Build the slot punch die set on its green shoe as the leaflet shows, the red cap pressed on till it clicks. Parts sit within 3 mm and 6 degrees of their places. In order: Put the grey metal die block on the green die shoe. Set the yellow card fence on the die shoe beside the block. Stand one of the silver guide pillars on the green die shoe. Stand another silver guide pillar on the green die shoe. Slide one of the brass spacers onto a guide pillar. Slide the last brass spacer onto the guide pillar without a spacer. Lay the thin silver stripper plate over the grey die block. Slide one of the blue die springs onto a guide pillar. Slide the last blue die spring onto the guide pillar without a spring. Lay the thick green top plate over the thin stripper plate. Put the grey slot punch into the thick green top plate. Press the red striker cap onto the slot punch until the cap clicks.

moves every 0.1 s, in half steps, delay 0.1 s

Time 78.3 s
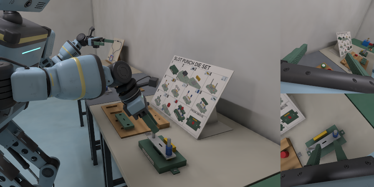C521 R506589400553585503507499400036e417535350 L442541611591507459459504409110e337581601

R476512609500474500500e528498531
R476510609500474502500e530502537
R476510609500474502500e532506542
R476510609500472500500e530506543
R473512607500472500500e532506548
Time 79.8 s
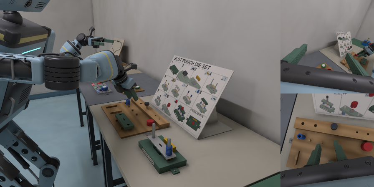C521 R486597489536586537573498432036e439540394 L442541611591507459459504409110e337581601

R471510606500472500500
R475510601500474500500
R477516591502478500500
R485526559502486500500
R493532524500494500500
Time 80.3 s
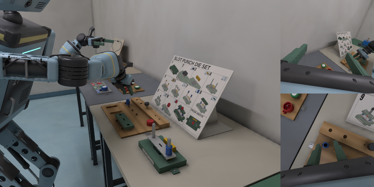C521 R479601515526586545587499451036e439544417 L442541611591507459459504409110e337581601

R498522504
R500508500
hold
hold
R502510502502500500500
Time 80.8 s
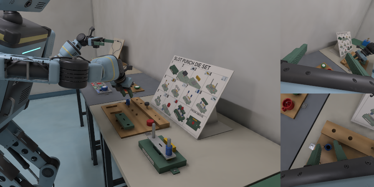C521 R478605517526586545588499452036e438547421 L442541611591507459459504409110e337581601

R502522502
R500530500502500500500
R500528500
R500526500
R498522500
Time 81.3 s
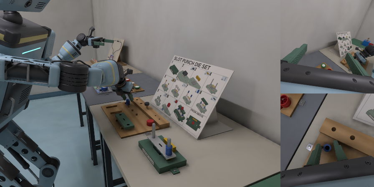C521 R479611517526585546588499452036e438551421 L442541611591507459459504409110e337581601

R500514500
hold
hold
hold
R500500500500500500464
hold
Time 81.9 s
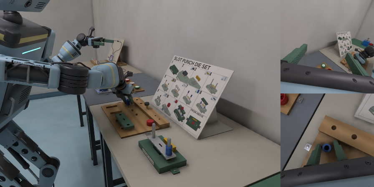C521 R479614517526585546588499452036e437552421 L442541611591507459459504409110e337581601

hold
hold
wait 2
R500488500e504486500
R500470500
R503456486500502500500
